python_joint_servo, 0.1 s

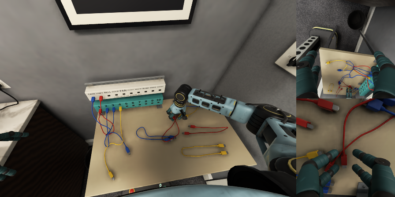R joints 49 50 -72 95 64 -79 -51, 457 -243 825, -1 0 -100, -7 100 0, 28, tips 19 -22 131, 19 22 131, -19 22 131, -19 -22 131. L joints 95 114 -95 120 103 -86 -165, 303 440 1021, 5 -26 -96, 99 16 1, 112, tips 18 66 131, 19 -66 131, -19 -66 131, -19 66 131. Torso joints 753. Base. Camera 128 -12 1448, 63 -11 -77, -17 -99 0
right.servo_j([0.859, 0.869, -1.249, 1.652, 1.112, -1.378, -0.886])
right.gripper.move(0.028)
right.move_thumb(0.019, -0.022, 0.131)
right.move_index(0.019, 0.022, 0.131)
right.move_middle(-0.019, 0.022, 0.131)
right.move_ring(-0.019, -0.022, 0.131)
left.servo_j([1.661, 1.989, -1.659, 2.087, 1.793, -1.508, -2.888])
left.gripper.move(0.112)
left.move_thumb(0.018, 0.066, 0.131)
left.move_index(0.019, -0.066, 0.131)
left.move_middle(-0.019, -0.066, 0.131)
left.move_ring(-0.019, 0.066, 0.131)
torso.move(0.753)
base.move(0.000, 0.000, 0.000)

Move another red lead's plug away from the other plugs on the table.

right.servo_j([0.831, 0.854, -1.265, 1.607, 1.090, -1.319, -0.947])
